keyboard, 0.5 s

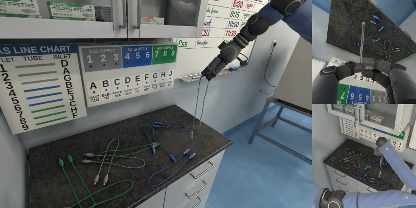R 244 217 709, -48 85 23, -43 0 -90, 0, tips 0 -8 159, 15 5 160, -15 5 160. Base. Camera 644, 3 47 88, 100 -7 0

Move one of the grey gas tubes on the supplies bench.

> d9 f35 s29 k1 q1 l3
